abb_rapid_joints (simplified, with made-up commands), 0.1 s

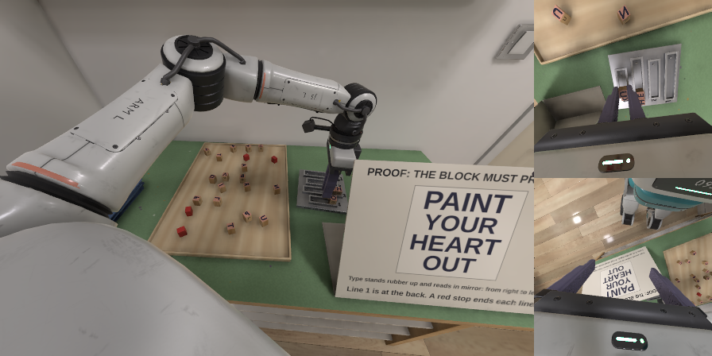R joints 155 31 -114 94 -36 101 -123, 343 -146 378, 0 0 -100, 0 100 0, 128. L joints 106 17 -115 72 -68 76 162, 551 107 69, 0 0 -100, 92 40 0, 19. Torso joints 290. Base. Head 34 43. Camera 139 46 465, 61 41 -68, 56 -83 0
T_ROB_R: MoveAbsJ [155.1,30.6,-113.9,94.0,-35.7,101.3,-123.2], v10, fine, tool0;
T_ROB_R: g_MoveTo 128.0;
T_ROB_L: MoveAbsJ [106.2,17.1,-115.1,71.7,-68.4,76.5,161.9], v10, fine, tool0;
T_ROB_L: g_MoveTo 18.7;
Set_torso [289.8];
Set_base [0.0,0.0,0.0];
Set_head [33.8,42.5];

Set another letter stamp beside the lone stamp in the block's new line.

T_ROB_L: MoveAbsJ [105.2,17.0,-115.6,71.8,-69.0,75.3,162.2], v80, fine, tool0;
T_ROB_L: g_MoveTo 0.0;
Set_head [33.7,42.5];
